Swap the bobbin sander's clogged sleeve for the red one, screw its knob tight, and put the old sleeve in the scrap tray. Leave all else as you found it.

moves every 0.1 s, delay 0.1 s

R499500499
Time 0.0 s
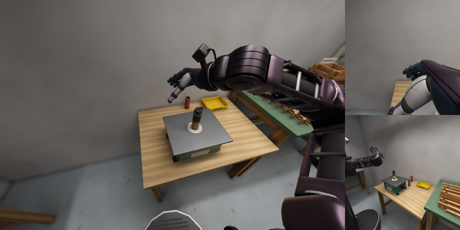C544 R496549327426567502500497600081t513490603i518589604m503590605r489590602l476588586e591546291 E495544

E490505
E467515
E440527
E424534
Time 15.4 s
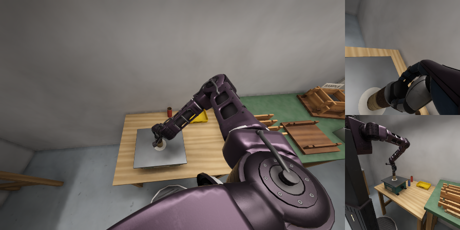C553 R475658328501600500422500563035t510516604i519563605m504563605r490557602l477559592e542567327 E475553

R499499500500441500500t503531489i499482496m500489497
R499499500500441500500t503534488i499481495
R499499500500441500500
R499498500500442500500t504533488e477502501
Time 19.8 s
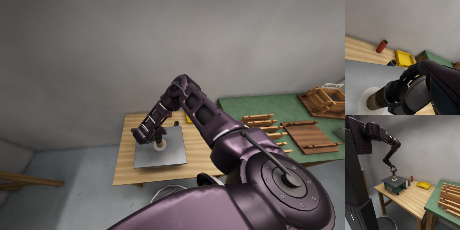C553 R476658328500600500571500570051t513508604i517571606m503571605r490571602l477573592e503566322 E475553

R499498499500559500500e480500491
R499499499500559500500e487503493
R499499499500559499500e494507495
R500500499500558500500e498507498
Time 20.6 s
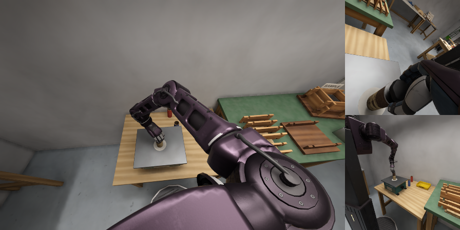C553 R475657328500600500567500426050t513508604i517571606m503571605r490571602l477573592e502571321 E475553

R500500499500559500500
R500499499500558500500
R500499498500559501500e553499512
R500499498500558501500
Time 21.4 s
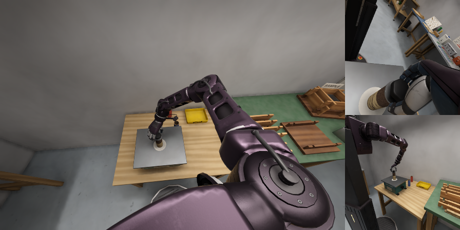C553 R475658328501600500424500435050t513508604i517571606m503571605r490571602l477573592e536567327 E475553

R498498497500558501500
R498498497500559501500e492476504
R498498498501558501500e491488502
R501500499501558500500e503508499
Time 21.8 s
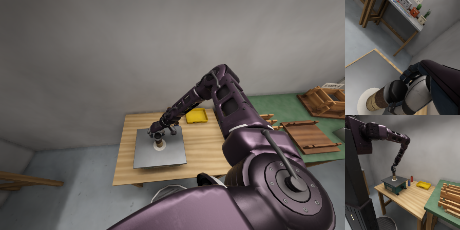C553 R474657328499600499401499510050t513508604i517571606m503571605r490571602l477573592e535559328 E475553

R501500498500558499500e515531494
R502501497500558499500e519548489
R502500497500557499500
R501500498500558499500
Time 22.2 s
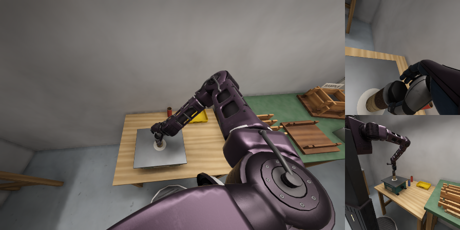C553 R475657328500600499438500578050t513508604i517571606m503571605r490571602l477573592e540573325 E475553

R497499497500557500500e461515497
R496501496500556500500e433483504
R497499499501553499500e420465503
R498497502502553499500e429467496
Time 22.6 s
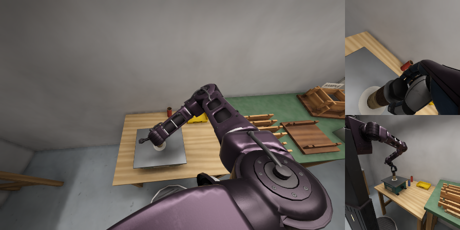C553 R475658327499600499510502599050t513508604i517571606m503571605r490571602l477573592e519571326 E475553

R499497501501556499500e445481490
R499498499501542500500e466491491
R498498498500521500500
hold
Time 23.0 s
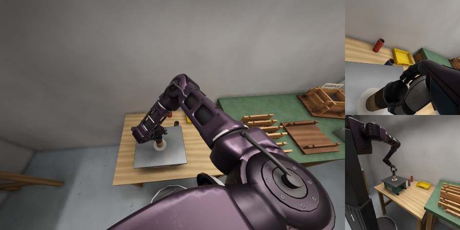C553 R476657328500600501567500574050t513508604i517571606m503571605r490571602l477573592e505566323 E475553

hold
R499500499
hold
Rt500503500i500498500m500498500r500498500l500499500
Rt500507500i500492500m500492500r500493500l500493500
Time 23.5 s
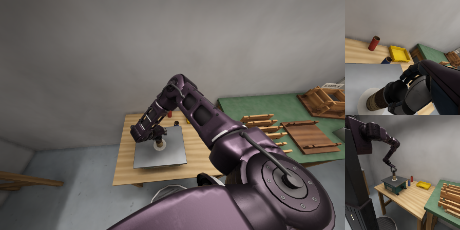C553 R475657328500600500568500573050t513508604i517570606m503571605r490571602l477573592e504566323 E475553

Rt500512499i500495500m500497500r500495500l500494500
Rt500504500i500495500m500495500r500495500
R500500499500499500500t500498500i500495500m500495500r500495500l500497500
R500500499500496500500i500499500
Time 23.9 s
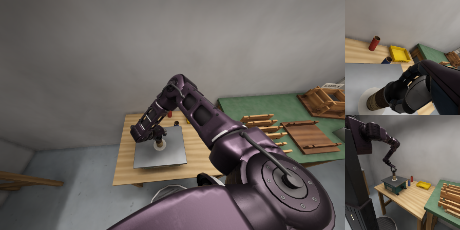C553 R475657328500600500568500573039t513514604i517565606m503565605r490564602l477567592e504566323 E475553

R500500499500493500500t500507499i500496499m500499500r500496500l500494500
R499499498500484500500t501522496i500489498m500497499r500497500
R499499498500473500500t502532491i500484496m500494498
R499500499500461500500t501526493i500486497e521500507
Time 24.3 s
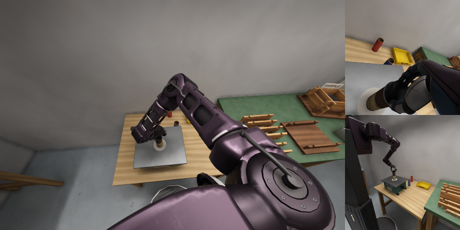C553 R475657328500600500556500583036t513515604i518563605m503563605r490559602l477561592e506564324 E475553

R500500500500451500500t502525493i499483496m500491498r500498500l500498500e534501510
R500500500500445500500t503527492i499482495e545505510
R500500500500442500500t503528491i499481495m501491497e556508508
R500500499500442501500i500482496e566509505
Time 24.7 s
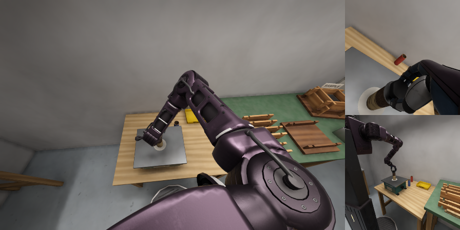C553 R475657328500600500492500600034t513516604i517563605m503562605r490557602l477559592e522566327 E475553

R500500499500442501500t501525493i500484497m501493498e564509500
R499499499500441501500t500523494i500486497
R499499499501441501500t500520495i500486497m501493498
R498500499500442501500t500517496i500488497m501494498
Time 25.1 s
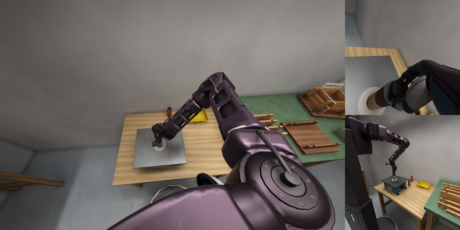C553 R475657328500600500423500564035t513516604i518564606m503563605r490557602l477559592e539565327 E475553

R498499499500442500500t500516497i500488498
R499499499500442500500m500494499
R499499499500442500500t501519496i499487498
R499499499500442500500t501522494i499487497e482504500
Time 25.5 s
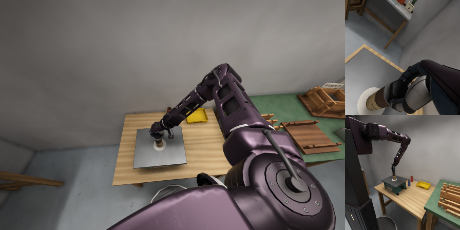C553 R475657328500600500400500490035t513515605i518563606m503562605r490557602l477559592e536560328 E475553

R499499498500442500500t501521495e483517498
R499499498500443500500t501520495e483527496
R500500499500443499500
R500500499500443499500
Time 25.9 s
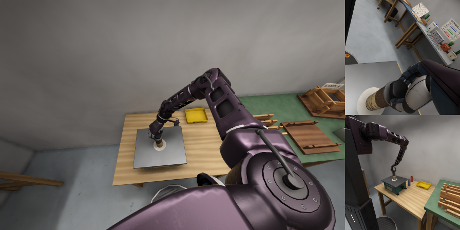C553 R475657328499600500437500422035t513516604i518563605m503562605r490557602l477559592e528568327 E475553

R500500498500442499500
R500500498500442499500t501520495i500485497m501492498
R500500498500442500500
R500499498500443500500
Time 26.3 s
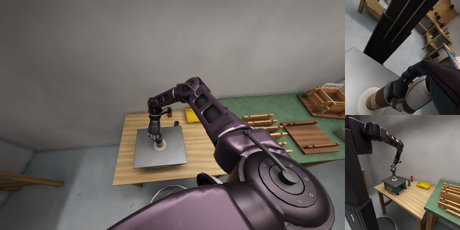C553 R475657328500600500511500401035t512516604i518564605m503563606r490557602l477559592e511572323 E475553

R500499498501442500500e462495489
R500500499501442499500t502520495i499486497
R500499499501443499500t501514497i499490498m500495498
R500499499500443500500e478482493
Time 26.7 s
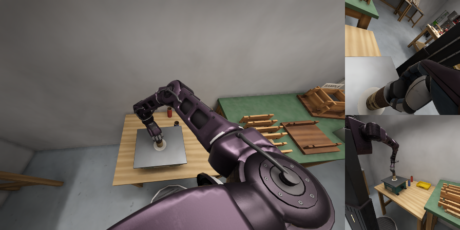C553 R475657328500600500579500438035t512516604i518563605m503562605r490557602l477559592e499569320 E475553

R501500499500443500500
R500499499500443500500t501518496i500488497m501494498e492484499
R500499499500443500500t502524494i500485497m501493498
R500499500500442500500t503529492i500483496m501492498e506490505
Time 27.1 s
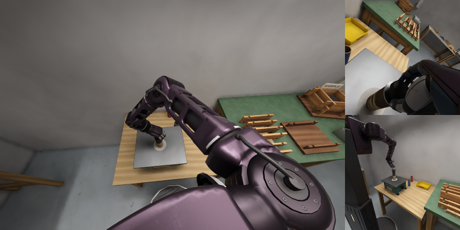C553 R476657328500600500599500512035t513515604i518563605m503562605r490557602l477559592e494562319 E475553

R500499500501443500500t503529491i499482496e511493507
R500499500501443500500m500491498r500499500l500499500e521497511
R500500500500442500500t502527492i499483496m500492498e529502513
R500500500500443500500t502525494i500484497e543508516
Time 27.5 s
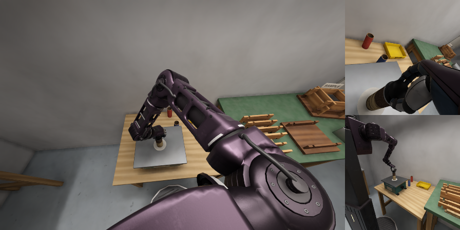C553 R475657328500600500561500579034t513516604i517563606m503562605r490557602l477558592e501560323 E475553

R500500500500442501500t501522495i500486497m501493498e546506515
R500500500500443501500t501518496i500488498m501494498e546501513
R499500499500443501500t500515497i499490498m501496499e551503510
R499500499500458501500t500512498i499491499e545504507
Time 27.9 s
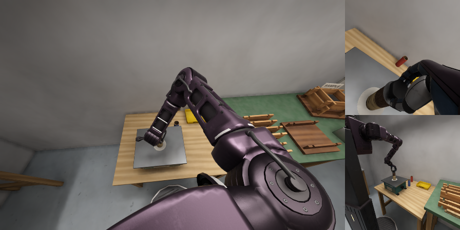C553 R475657328500600500488500599035t513515605i518563606m503562605r490556602l477558592e518562327 E475553

R500500499500479501500t500513498i499490498
Rt500516497i500488498m500494499
R499500499500500500500t500517496
hold
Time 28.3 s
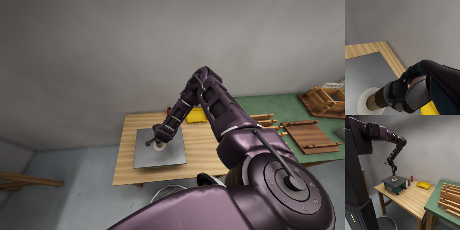C553 R475657328500600500460500592035t513515605i518563606m503562605r490556602l477558592e524563328 E475553

Rt501512498i499492499m501496499
Rt500503500i500498500m500499500e505503500
R499500499500501500500t500498500i500502500m500502500r500502500l500502500
R499500499500503500500t500496500i500504500m500504500r500504500l500504500
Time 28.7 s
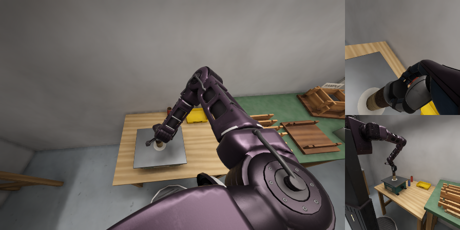C553 R475657328500600500460500592037t513514605i518564606m503563606r490556602l477558592e526564328 E475553

R499500499500507500500t500494500i500506500m500507500r500509500l500509500
R499500499500516500500t500493500i500506500m500507500r500511500l500514500
R499499499501527500500t500496500r500511500l500511499
R500500499500541499500t500499500i500501500l500505499e482514495
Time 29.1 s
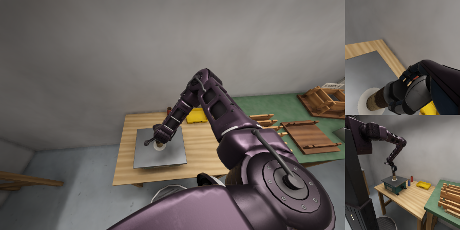C553 R475657328499600499474500597050t513508605i518571606m503570606r490566602l477571593e523566327 E475553

R500500498500552499500e466507493
R499500498500557499500e453495491
R498499499501558499500e451489489
R499499499501559499500e459491488
